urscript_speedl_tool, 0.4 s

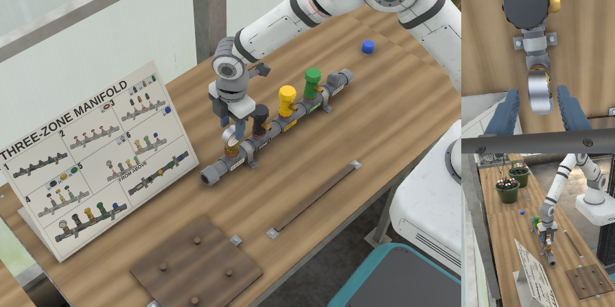R 1 1072 912, 1 100 0, 65 -1 -76, 43. Base. Camera 1228, 0 79 61, 100 0 0

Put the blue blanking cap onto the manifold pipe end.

speedl(in_tool([0.192, -0.021, -0.064, 0.01, 0.00, -0.52]), a=5)
rq_move(134)
set_base([0.000, 0.000, 0.000])
